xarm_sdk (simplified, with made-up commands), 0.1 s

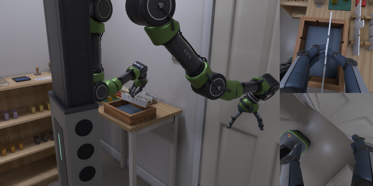R 652 -212 116, 13 10 -99, 78 -63 4, 126, tips 0 -75 146, 12 74 147, -12 74 147. L 409 450 136, -17 50 -85, 98 19 -9, 0, tips 0 8 144, 12 -7 146, -12 -7 146. Base. Camera -355 -880 639, 50 81 -31, 85 -52 0
right.set_servo_cartesian([652.0, -212.5, 116.4, 177.5, -9.2, 51.7])
right.set_gripper_position(850)
right.move_thumb(0.0, -74.8, 145.6)
right.move_index(11.5, 73.6, 146.7)
right.move_middle(-11.5, 73.6, 146.7)
left.set_servo_cartesian([408.9, 450.2, 135.8, -174.2, -31.3, 98.0])
left.set_gripper_position(0)
left.move_thumb(0.0, 8.2, 144.0)
left.move_index(11.5, -7.1, 146.0)
left.move_middle(-11.5, -6.9, 145.6)
base.move(0.0, 0.0, 0.0)

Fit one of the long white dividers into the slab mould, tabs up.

right.set_servo_cartesian([652.0, -212.5, 116.6, 177.4, -9.3, 51.7])
left.set_servo_cartesian([408.7, 450.3, 124.1, -174.2, -30.8, 98.1])
left.move_thumb(0.0, -8.9, 134.4)
left.move_index(11.5, 7.1, 139.0)
left.move_middle(-11.5, 6.3, 139.1)
